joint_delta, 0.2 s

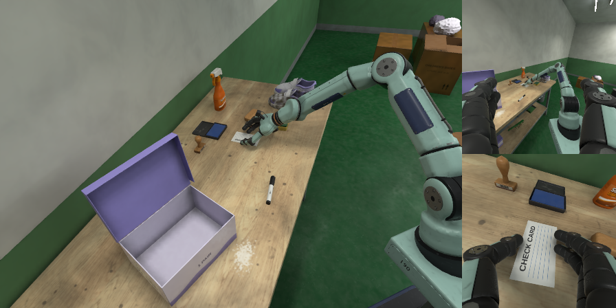R joints 106 38 48 92 8 -2 27, 369 -932 25, 57 -52 -64, -59 -80 13, 59, tips 0 -42 177, 15 38 178, -15 41 178. L joints -20 -1 -18 104 25 116 -42, 389 68 537, -21 -98 -7, -97 19 16, 152, tips 0 92 177, 15 -91 178, -15 -91 178. Torso joints 513. Camera 764 22 843, -23 -71 -67, -93 36 -6

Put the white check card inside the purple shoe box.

R488502484497502495501490t500506499i500496499m500495500 L499501502498502497504500
